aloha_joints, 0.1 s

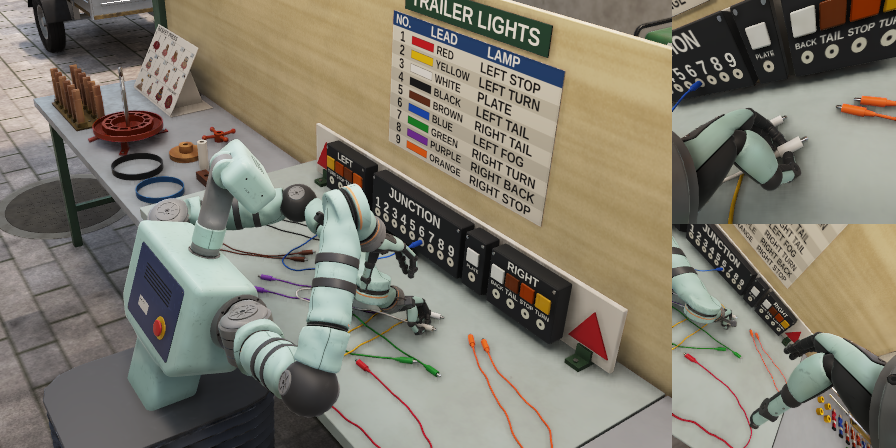R joints -67 92 146 114 164 -130 79, 310 -386 1141, 0 0 -100, 100 0 0, 81, tips 13 -10 103, 18 89 104, 3 90 105. L joints 125 6 -98 74 -145 83 -58, 570 -210 800, 23 -43 -87, -88 -47 0, 2, tips 15 -27 89, 16 -46 90, 5 -37 60. Torso joints 98. Base. Camera -392 -1303 1918, 47 73 -50, 84 -54 0
[2.183, 0.102, -1.715, 1.296, -2.523, 1.453, -1.018, 0.03, 0.015, -0.027, 0.089, 0.016, -0.046, 0.090, 0.005, -0.037, 0.060, -1.167, 1.605, 2.547, 1.982, 2.859, -2.278, 1.383, 1.00, 0.013, -0.010, 0.103, 0.018, 0.089, 0.104, 0.003, 0.090, 0.105, 0.098, 0.000, 0.000, 0.000]

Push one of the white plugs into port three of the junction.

[2.218, 0.139, -1.668, 1.323, -2.512, 1.542, -1.046, 0.00, 0.016, -0.041, 0.083, 0.018, -0.033, 0.083, 0.005, -0.037, 0.057, -1.169, 1.605, 2.552, 1.983, 2.862, -2.280, 1.386, 1.00, 0.013, -0.010, 0.103, 0.018, 0.089, 0.104, 0.003, 0.090, 0.105, 0.098, 0.000, 0.000, 0.000]
